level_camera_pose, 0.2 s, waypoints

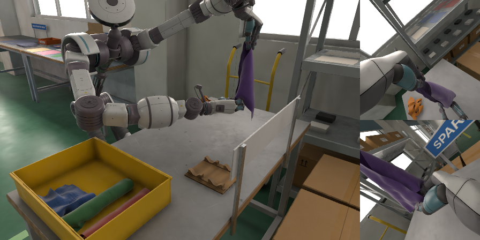R 282 458 1217, 58 11 81, 81 0 -58, 9, tips 22 42 153, 30 72 155, 6 72 155. L 326 192 1238, 0 100 0, -80 0 -60, 0, tips 20 -50 154, 32 -63 155, 5 -62 154. Base. Camera 1465, 0 42 91, 100 -1 0
R571615554558511581581500442009t500500500i500500500m500500500 L582548559500600500420500440000t500500500i500500500m500500500 B500500500

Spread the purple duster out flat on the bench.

R571614555558511581581500442000t500508500i500489499m500490499 L581548559t505469487i496522490m501509495
